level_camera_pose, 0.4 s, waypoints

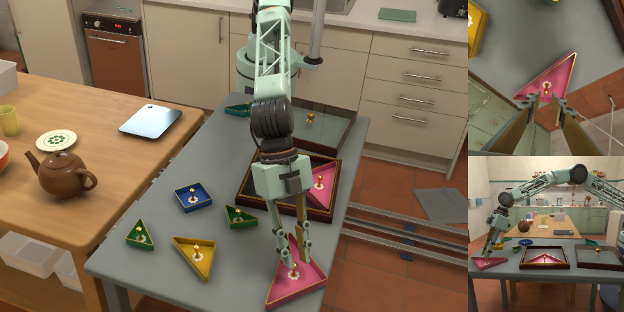R 155 818 720, 19 89 -42, 92 -1 40, 31. Camera 892, 0 59 81, 100 -1 0
R539704430519589458592499540031

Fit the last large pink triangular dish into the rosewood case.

R539708430519589457592500540030
